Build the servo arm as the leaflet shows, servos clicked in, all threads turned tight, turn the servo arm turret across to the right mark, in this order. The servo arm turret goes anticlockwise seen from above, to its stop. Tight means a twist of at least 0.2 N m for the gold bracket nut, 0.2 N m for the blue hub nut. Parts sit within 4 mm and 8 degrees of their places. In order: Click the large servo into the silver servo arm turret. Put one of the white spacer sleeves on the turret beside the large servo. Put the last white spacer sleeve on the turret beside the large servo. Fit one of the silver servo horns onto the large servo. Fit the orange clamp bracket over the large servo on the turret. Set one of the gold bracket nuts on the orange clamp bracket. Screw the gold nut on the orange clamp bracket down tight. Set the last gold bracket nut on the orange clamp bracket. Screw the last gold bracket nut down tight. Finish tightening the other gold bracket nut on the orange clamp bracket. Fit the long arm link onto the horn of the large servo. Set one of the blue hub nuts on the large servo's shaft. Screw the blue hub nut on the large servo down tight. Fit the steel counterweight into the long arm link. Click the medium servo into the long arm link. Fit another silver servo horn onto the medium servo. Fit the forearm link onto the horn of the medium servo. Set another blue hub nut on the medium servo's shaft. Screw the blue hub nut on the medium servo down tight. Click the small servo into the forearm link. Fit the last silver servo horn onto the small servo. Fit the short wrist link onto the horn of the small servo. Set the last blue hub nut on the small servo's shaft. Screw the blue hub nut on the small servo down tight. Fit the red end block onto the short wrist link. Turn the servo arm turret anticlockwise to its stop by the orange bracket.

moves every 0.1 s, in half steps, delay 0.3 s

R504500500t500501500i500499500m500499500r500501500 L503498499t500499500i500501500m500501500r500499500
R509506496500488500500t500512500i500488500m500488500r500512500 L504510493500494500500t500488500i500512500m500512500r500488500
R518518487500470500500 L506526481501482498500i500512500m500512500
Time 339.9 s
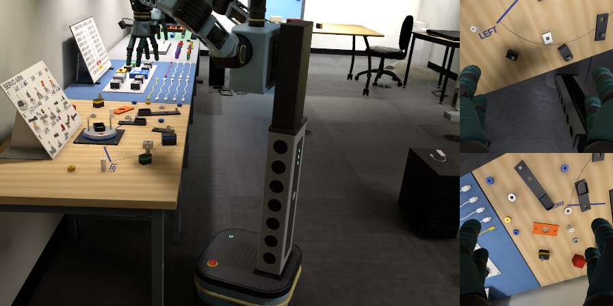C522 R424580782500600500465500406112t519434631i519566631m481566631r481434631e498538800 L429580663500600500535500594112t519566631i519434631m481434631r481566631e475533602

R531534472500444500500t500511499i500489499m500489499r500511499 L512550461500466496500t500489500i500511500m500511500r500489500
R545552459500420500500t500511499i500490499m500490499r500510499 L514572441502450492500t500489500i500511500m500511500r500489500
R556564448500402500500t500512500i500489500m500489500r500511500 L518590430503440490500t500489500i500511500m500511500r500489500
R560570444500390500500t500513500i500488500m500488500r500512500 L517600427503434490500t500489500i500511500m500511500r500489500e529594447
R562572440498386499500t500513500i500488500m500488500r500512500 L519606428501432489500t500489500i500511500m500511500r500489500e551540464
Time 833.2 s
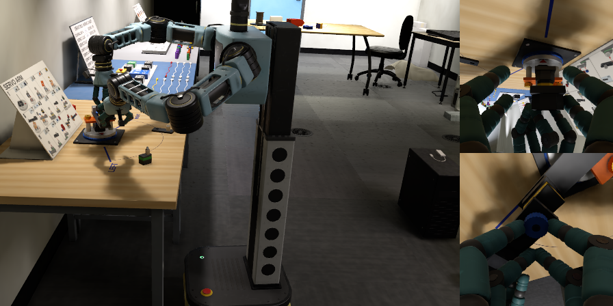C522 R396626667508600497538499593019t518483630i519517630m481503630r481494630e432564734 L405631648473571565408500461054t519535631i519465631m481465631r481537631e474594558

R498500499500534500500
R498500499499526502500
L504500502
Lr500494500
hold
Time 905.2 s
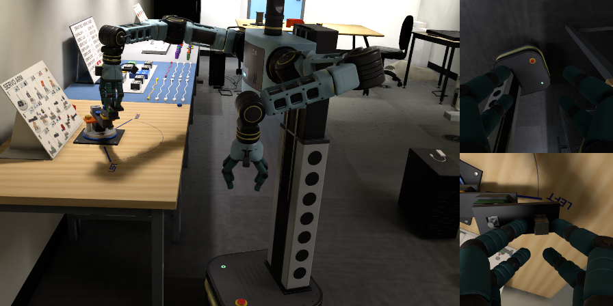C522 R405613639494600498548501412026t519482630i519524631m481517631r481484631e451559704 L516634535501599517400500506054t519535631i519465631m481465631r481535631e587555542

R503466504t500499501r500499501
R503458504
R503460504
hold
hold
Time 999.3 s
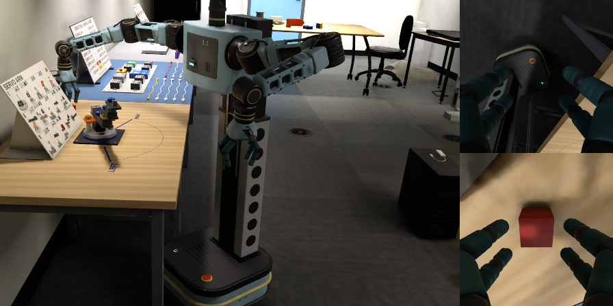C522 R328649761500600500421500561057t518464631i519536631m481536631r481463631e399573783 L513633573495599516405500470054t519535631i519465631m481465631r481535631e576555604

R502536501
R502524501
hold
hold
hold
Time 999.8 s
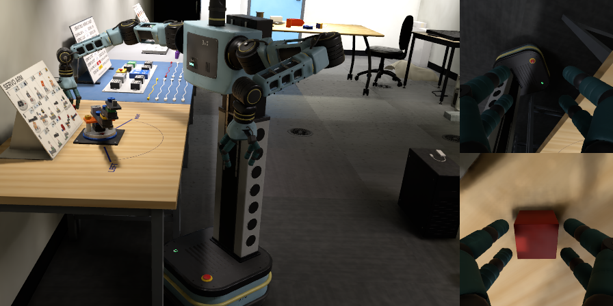C522 R329657762500600500421500562057t518464631i519536631m481536631r481463631e398574781 L513633573495599516405500470054t519535631i519465631m481465631r481535631e576555604

hold
Rt500512500i500488500m500488500r500512500
hold
Rt500511500i500489500m500489500r500511500
Rt500504499i500493498m500493499r500506499
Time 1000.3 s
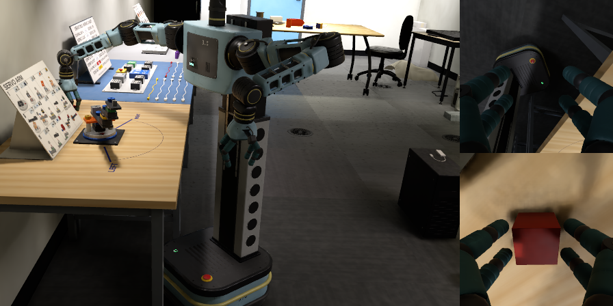C522 R329658762500600500421500562056t518464631i519536631m481536631r481464631e397575781 L513633573495599516405500470054t519535631i519465631m481465631r481535631e576555604

Rt500510497i500483495m500484495r500515496
Rt500516495i500474491m500475491r500524492
R501486498r500524492
R503464499
R505432496
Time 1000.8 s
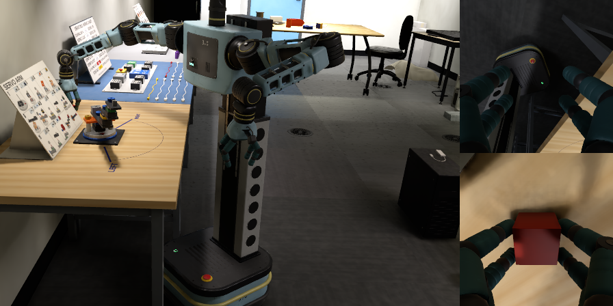C522 R329658762500600500421500562040t518472631i519528631m481528631r481472631e397575781 L513633573495599516405500470054t519535631i519465631m481465631r481535631e576555604

R510400490500498500500
R516376484500496500500
R516358479500494500500
R522354471500492500500
R530356457501488498500
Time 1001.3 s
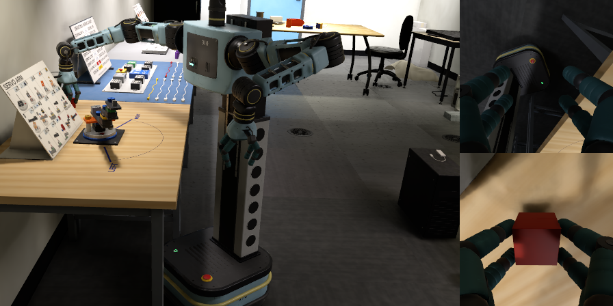C522 R329647761500600500421500561039t518473631i519528631m481527631r481472631e400573784 L513633573495599516405500470054t519535631i519465631m481465631r481535631e576555604

R543368437501484498500
R558386415501478498500
R570410397501472498500
R578432386501468498500
R585452378499466497500
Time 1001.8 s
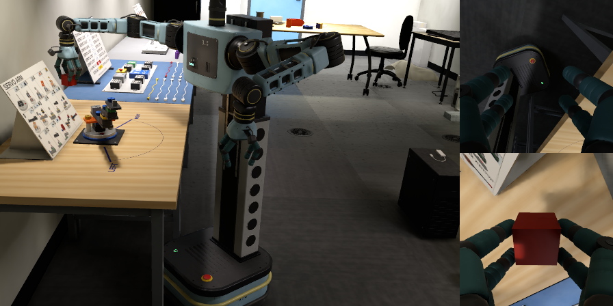C522 R335619753499600500416499555039t518473631i519528631m481527631r481472631e403569788 L513633573495599516405500470054t519535631i519465631m481465631r481535631e576555604

R588466372499466497500e478486474
R589476371499466497500e473484465
R590482369499464497500e466476454
R590484369499464497500e461478447
R590482369499464497500
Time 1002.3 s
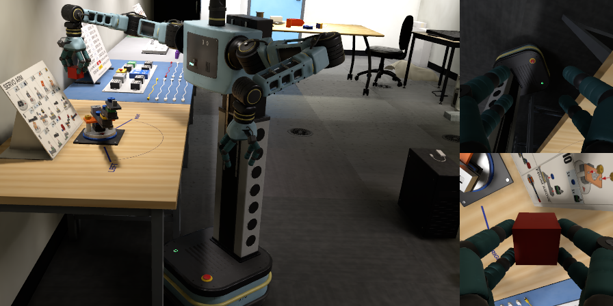C522 R349607732499600500407499537039t518473631i519528631m481527631r481472631e401568786 L513633573495599516405500470054t519535631i519465631m481465631r481535631e576554604

R590482369499464497500
R590484369498464499500
R590484369498464499500
R592484368498466499500
R592484368498464499500e467470382
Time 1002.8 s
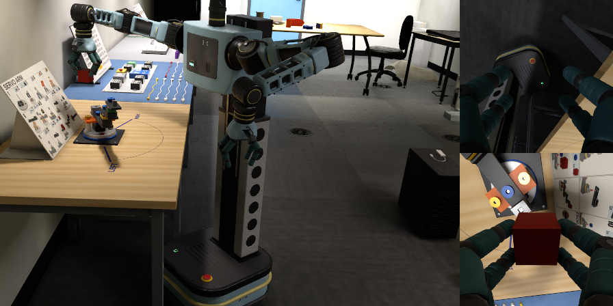C522 R368603702499600501401499511039t518473631i519528631m481527631r481472631e394563775 L513633573495599516405500470054t519535631i519465631m481465631r481535631e577555604

R592484368498464499500e475468375
R590486369498464499500e484470371
R590486369499464497500e493476366
R588488372499464497500e504480363
R586492376498466499500e514484371
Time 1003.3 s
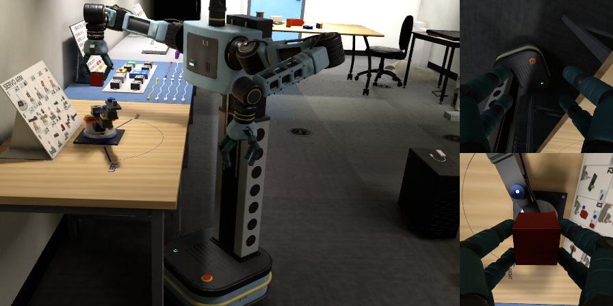C522 R386600676499600501401499486039t518473631i519528631m481527631r481472631e386558754 L513634573495599516405500470054t519535631i519465631m481465631r481535631e577555604

R578496390498470499500e520488383
R565498410496476498500
R547500439496482498500
R527500467
hold
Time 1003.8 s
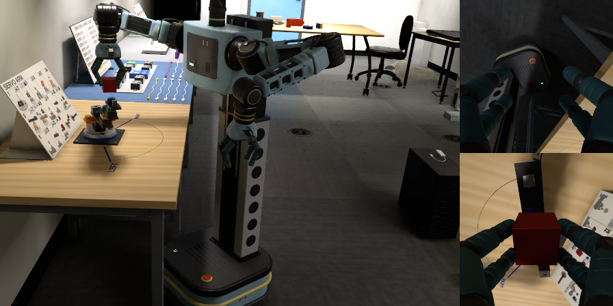C522 R403598650499600501407500464039t518473631i519528631m481527631r481472631e387553727 L513634573495599516405500470054t519535631i519465631m481465631r481535631e577555604

hold
hold
hold
hold
hold
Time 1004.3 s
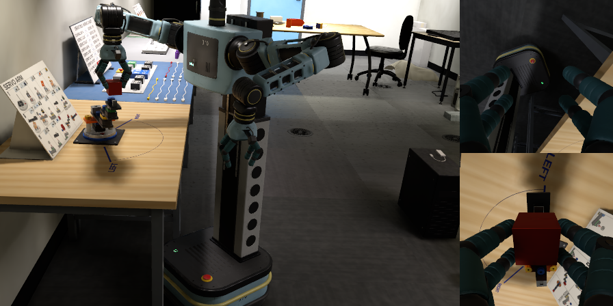C522 R407598644500600500409500458039t518473631i519528631m481527631r481472631e389553718 L513634573495599516405500470054t519535631i519465631m481465631r481535631e577554604

R500498504
R499498506
hold
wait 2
R503506490
R508512477
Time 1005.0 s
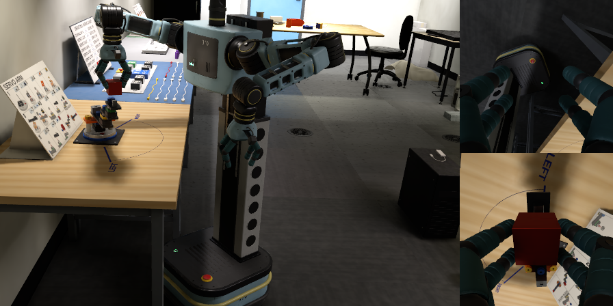C522 R407598645500600500409500458039t518473631i519528631m481527631r481472631e389553719 L513634573495599516405500470054t519535631i519465631m481465631r481535631e577554604

R507518474
R506520481
R503514490
hold
hold
hold
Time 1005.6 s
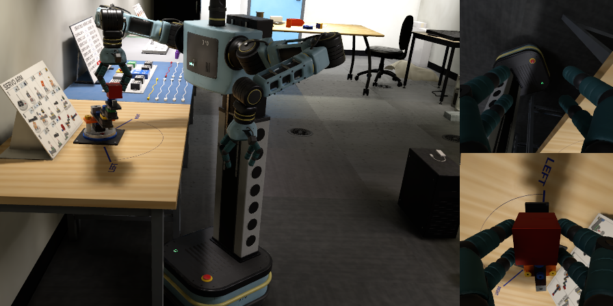C522 R408601641500600500409500458039t518473631i519528631m481527631r481472631e390554715 L514634573495599516405500470054t519535631i519465631m481465631r481535631e577554604

hold
R503500504
R503502504
R503510504
R501516503
R501516503
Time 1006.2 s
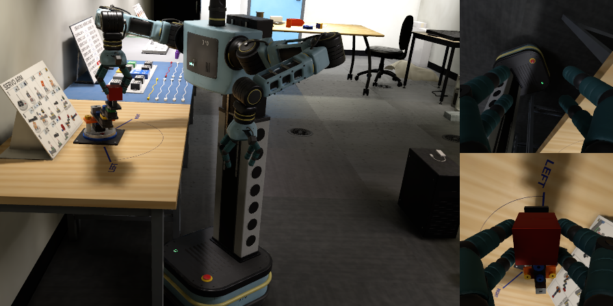C522 R408602640500600500409500458039t518473631i519528631m481527631r481472631e390554714 L513634573495599516405500470054t519535631i519465631m481465631r481535631e577554604

hold
hold
hold
hold
R500506504
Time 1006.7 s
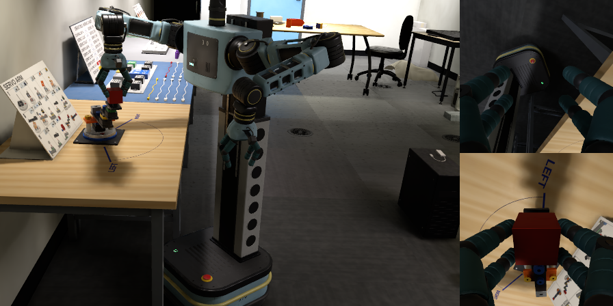C522 R408605640500600500409500458039t518473631i519528631m481527631r481472631e390555714 L513634573495599516405500470054t519535631i519465631m481465631r481535631e577554604

R500516504
R500520504
R501518503
R501510503500498500500
hold
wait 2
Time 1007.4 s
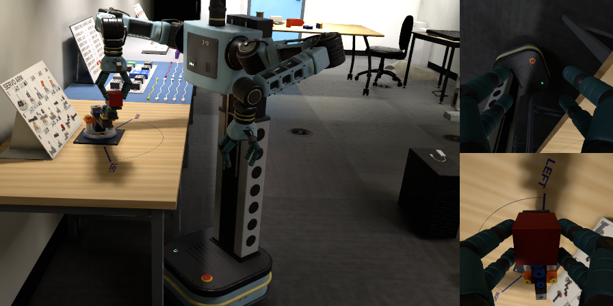C522 R408607640500600500409500458039t518473631i519528631m481527631r481472631e389557715 L514634573495599516405500470054t519535631i519465631m481465631r481535631e577554604

Rt500512497i500482495m500482495r500518494
Rt500504499i500494499m500494499r500506499
Rt500499500i500501500m500501500r500499500
Rt500497500i500503500m500503500r500497500
Rt500495500i500505500m500505500r500495500
Rt500493500i500506500m500507500r500493500
Rm500505500r500495500
Rt500497500i500502500
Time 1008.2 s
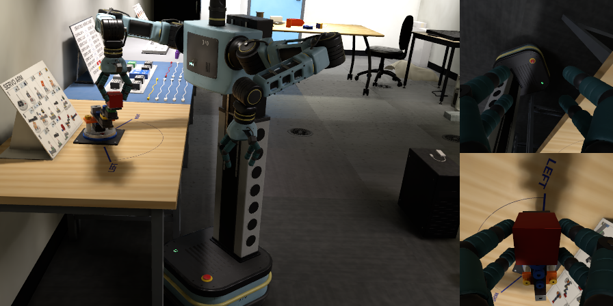C522 R408608640500600500409500458043t518471631i519530631m481529631r481471631e389557714 L513634573495599516405500470054t519535631i519465631m481465631r481535631e577554604

R501496503
R501484503
R501468503
R501456503
R501450503
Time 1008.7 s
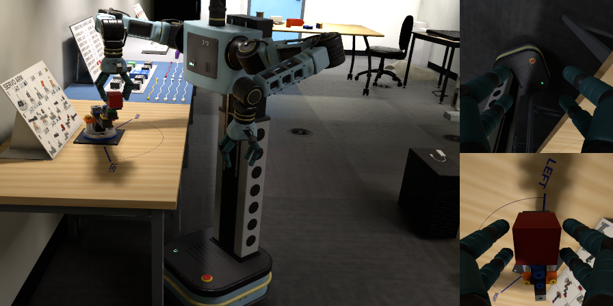C522 R408608640500600500409500458055t518464631i519535631m481535631r481465631e389557714 L513634573495599516405500470054t519535631i519465631m481465631r481535631e577554604

R500462504
hold
hold
hold
hold
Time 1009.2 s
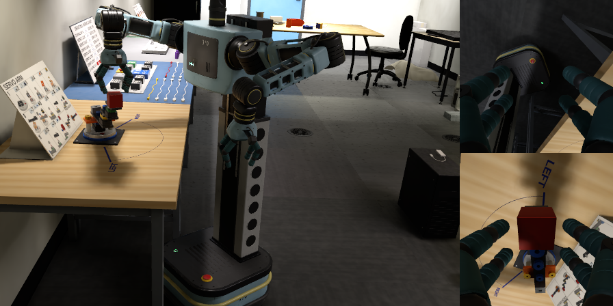C522 R408601640500600500409500458055t518464631i519535631m481536631r481464631e390554714 L513634573495599516405500470054t519535631i519465631m481465631r481535631e577554604

R501496514500518500500t500494500i500506500m500506500r500494500
R505494528502538501500i500507500
R505490549502564501500
R507490563502586501500m500503500r500497500e488482551
R505490574500602500500e488478564
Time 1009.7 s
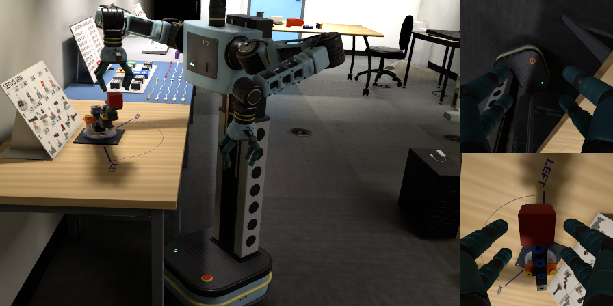C522 R408600640500600500409500459057t518463631i519536631m481537631r481463631e390553714 L513634573495599516405500470054t519535631i519465631m481465631r481535631e577554604

R505494578501614498500
R503496579503618499500
R497500576504620497500
R493506571504620497500
R488518568502622496500
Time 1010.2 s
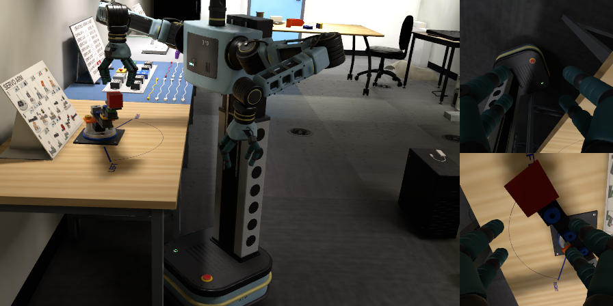C522 R410598654500600501403500525067t518458631i519542631m481542631r481458631e388550725 L514634573495599516405500470054t519535631i519465631m481465631r481535631e577554604

R482526566501622498500e498504567
R478532561501622498500e499506568
R474534556501620498500e501508564
R473536554500620496500e504512564
R470534552499620497500
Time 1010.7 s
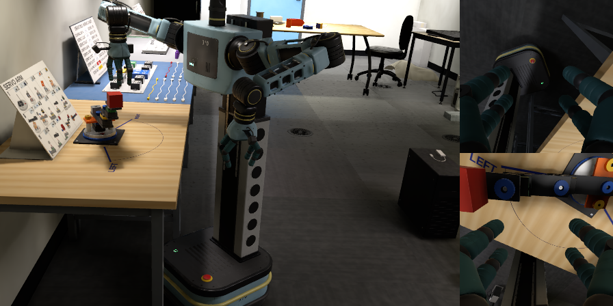C522 R408600666502600501448500585068t518458631i519542631m481542631r481458631e386550739 L513634573495598516405500470054t519535631i519465631m481465631r481535631e577554604

R466534550499620497500
R463536548499620497500
R458536543499620497500
R454536539499620497500
R451536535498620499500e511516542
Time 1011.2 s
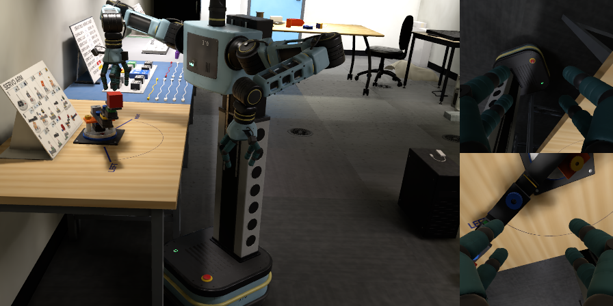C522 R402607677503600498530501595068t518458631i519542631m481542631r481458631e387552753 L513634573495599516405500470054t519535631i519465631m481465631r481535631e577555604

R446536532498620499500e510514535
R444536528498620499500e510512533
R438536526498620499500
R436540522497622501500
R431546517499620502500
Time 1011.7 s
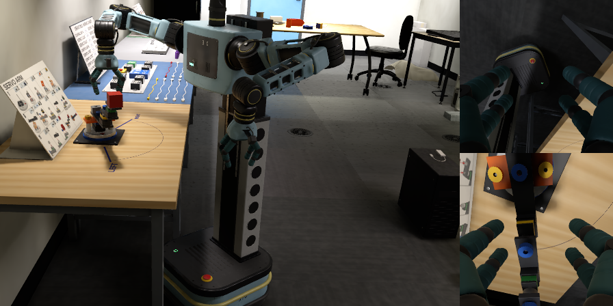C522 R391616685502600494595500532068t518458631i519542631m481542631r481458631e389557764 L513634573495599516405500470054t519535631i519465631m481465631r481535631e577555604

R427552513498620504500
R426556510499616502500
R429556509498610504500e492508482
R439550508498592504500
R454538505498572504500
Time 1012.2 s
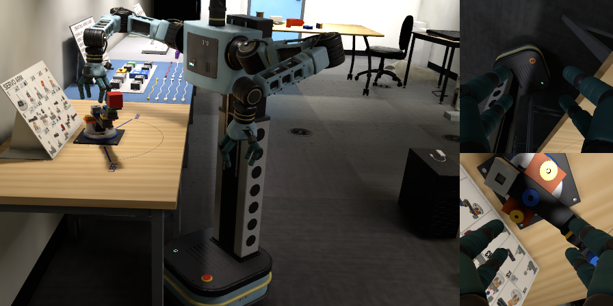C522 R379624688497600494590500457068t518458631i519542631m481542631r481458631e390560767 L513634573495599516405500470054t519535631i519465631m481465631r481535631e577554604

R471522503498544504500
R487510502
hold
hold
hold
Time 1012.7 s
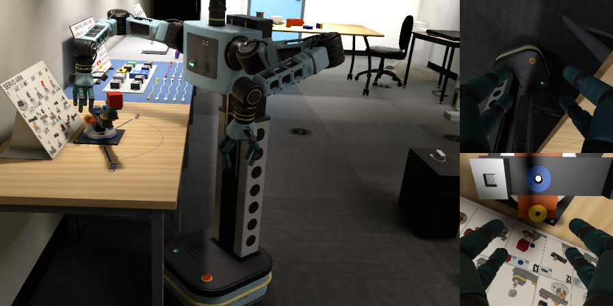C522 R366633689492600497547501412068t518458631i519542631m481542631r481458631e388562764 L513634573495599516405500470054t519535631i519465631m481465631r481535631e577555604

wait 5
R502516501
R501532498499500497500
R501548498
R503554499
R502552501
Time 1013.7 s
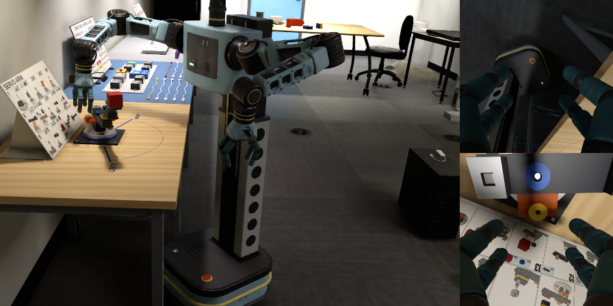C522 R366634689492600496546501411068t518458631i519542631m481542631r481458631e388562763 L513634573495599516405500470054t519535631i519465631m481465631r481535631e577555604

R502546501
R502530501
R502516501
hold
hold
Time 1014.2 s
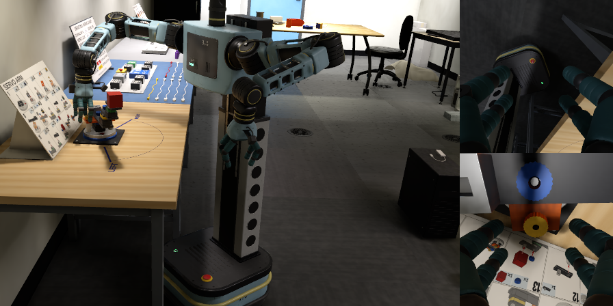C522 R366644688493600497546500411068t518458631i519542631m481542631r481458631e387565761 L513634573495599516405500470054t519535631i519465631m481465631r481535631e577555604

hold
Rt500506500i500494500m500494500r500506500
Rt500512500i500488500m500488500r500512500
R501498503t500512500i500488500m500488500r500512500
Rt500502500i500497500m500497500r500503500
Rt500505499i500492498m500492498r500508498
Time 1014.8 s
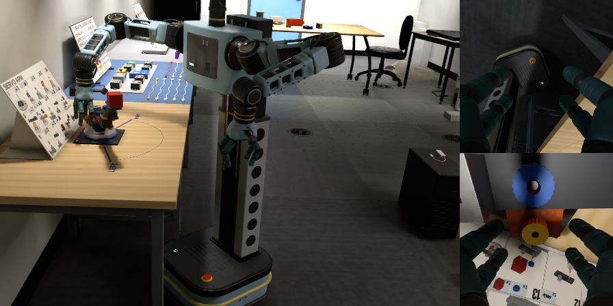C522 R366646688493600496546500411065t518460631i519541631m481541631r481459631e387566761 L513634573495599516405500470054t519535631i519465631m481465631r481535631e577555604

Rt500512498i500482496m500484496r500516496
R502498501500498500500t500516496i500477494m500479494r500521494
R503498499500492500500m500485496r500515496
R504498497499486502500t500520496i500474493m500488497r500512497
R507498492499478502500t500517497i500478495m500497500r500503500
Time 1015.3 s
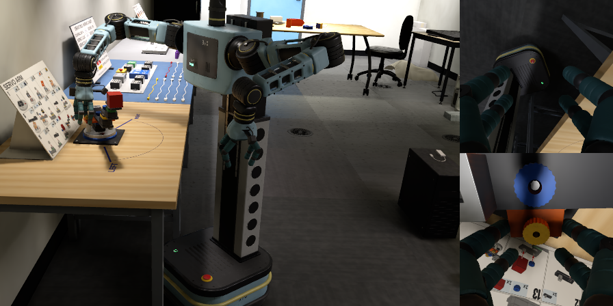C522 R366646688493600496546500411049t518467631i519532631m481526630r481474630e387566761 L513634573495599516405500470054t519535631i519465631m481465631r481535631e577555604

R508498489499472502500t500514498i500482496m500504502r500496502
R513498484500464500500t500510498i500486497m500510503r500490503
R516498484500458500500t500508499i500489498m500511503r500489503e497494489
R519498481500450500500t500507500i500492499m500510503r500490503e496492486
R524498481500444500500
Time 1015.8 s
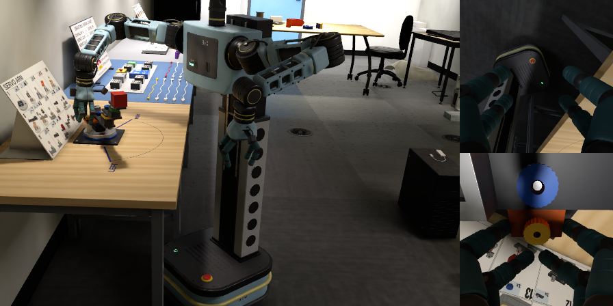C522 R367646687493600495555500416048t518468631i519533631m481511626r481489626e387566760 L513633573495599516405500470054t519535631i519465631m481465631r481535631e577555604

R528498481500438500500t500510499i500487498m500499500r500501500
R531500481500436500500t500512497i500485497m500495498r500505498
R535500482500432500500i500484497
R537500486500428500500t500512498i500485497m500497499r500503499
R541498491500424500500t500511498i500486497m500500501r500500501
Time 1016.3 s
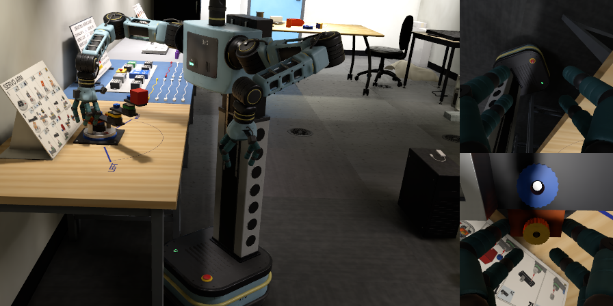C522 R370646684494600493577500436050t519467631i519533631m481523630r481477630e386565758 L513633573495599516405500470054t519535631i519465631m481465631r481535631e576554604

R544498494500422500500
R544498499500422500500i500487498e500494496
R544498503500422500500t500510499m500501500r500499500
R544498508500422500500i501489498m500502500r500498500
R543500512500422500500t500509499m500503500r500497500
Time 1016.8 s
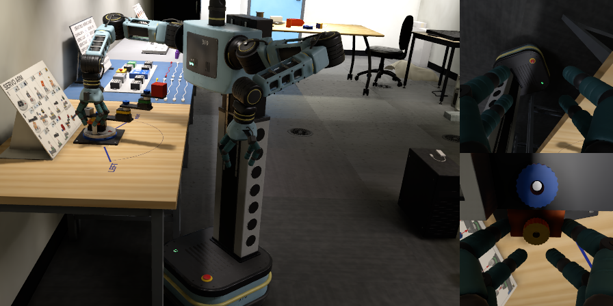C522 R378646680498600492599500487049t519467631i519532631m481519629r481481629e386566757 L513634573495599516405500470054t519535631i519465631m481465631r481535631e576554604

R541500518500422500500i501490498
R539500521500424500500t500511498i501488498m500499500r500501500
R535500524501428498500t499512498i501486498m500497499r500503499
R531500526501430498500t499513498i501485498m500495499r500505499
R528500529500434500500i501485497m500497499r500503499
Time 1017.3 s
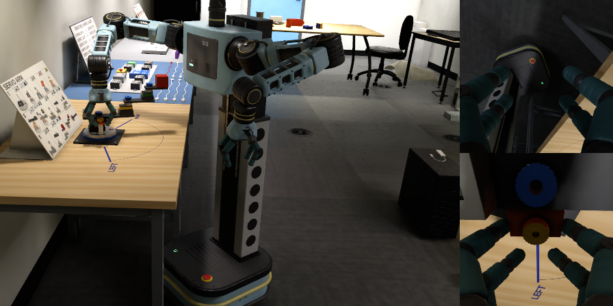C522 R386646681503600492591501541049t519467631i519532631m481521630r481479629e386565758 L513633573495599516405500470054t519535631i519465631m481465631r481535631e577555605

R523500529500438500500i501486498r500501500e505496512
R520500527500442500500t500511498i501487498m500501500r500499500
R515500526500448500500t500510498i501489498m500503501r500497501
R513500523500456500500i501489498m500504501r500496501
R511500522500462500500i501490499
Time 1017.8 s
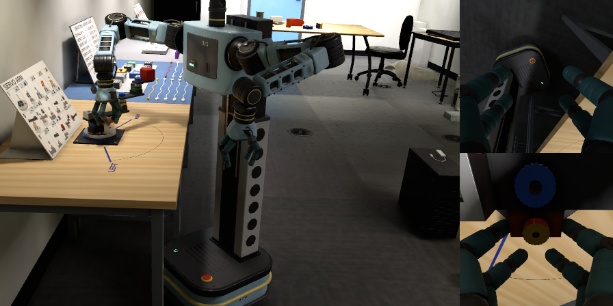C522 R392646686506600494560501580049t518467631i519532631m481518629r481482629e387566762 L513634573495599516405500470054t519535631i519465631m481465631r481535631e577555605

R508500518500470500500i501488498m500501500r500499500
R506500515500476500500t500511499i501487498m500499500r500501500
R505500512500484500500t500511498i501486497m500498499r500502499
R503500511500488500500t500512498i501486497r500503499
R504500509500490500500i501487498
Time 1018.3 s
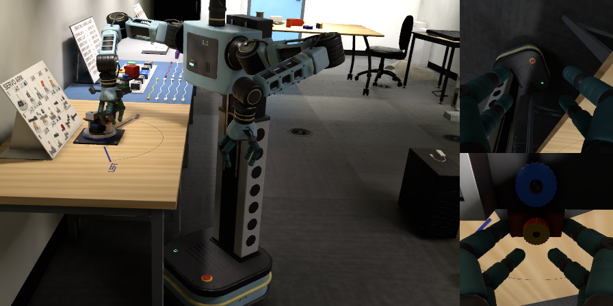C522 R395646690508600497533501595049t518467631i519533631m481521629r481479629e388566764 L513634573495599516405500470054t519535631i519465631m481465631r481535631e577555604

R504500509500492500500i501487498m500498500
Rt500514498i501486498m500497500r500502500
Rt499515497i501486497r500502499
R503500506i501486497r500502499
Ri501487498r500501500
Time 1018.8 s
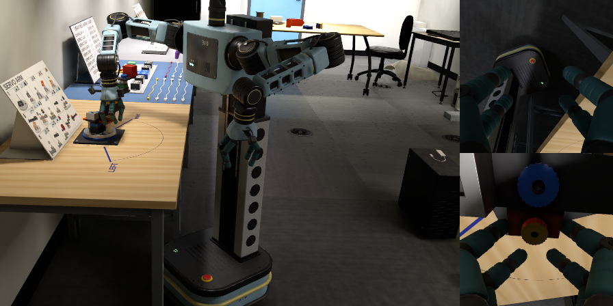C522 R395646691508600497523501597049t519466631i519531631m481519629r481482629e388566765 L513634573495599516405500470054t519535631i519465631m481465631r481535631e577554604

Rt499515498i501488498m500501500r500500501
Ri502489498r500499501
Rt500507499i501494499
Rt500501500i500500499m500499500r500500499
Rt500498500i500502500m500501500r500498499
Rt500497500i500505500m500504500r500496500
Rt499491500i500510501m500517502r500483502
Rt499489499i500511500m500522502r500478502
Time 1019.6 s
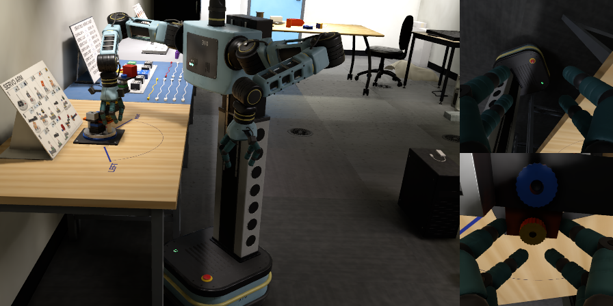C522 R395646692508600497523501597051t519464631i519530631m481517629r481483629e389566766 L513634573495599516405500470054t519535631i519465631m481465631r481535631e577554605

Rm500520502r500481502
Rt500501500r500488501
Rt500505501
Rm500503500r500497500
R501488503t500503500r500498500
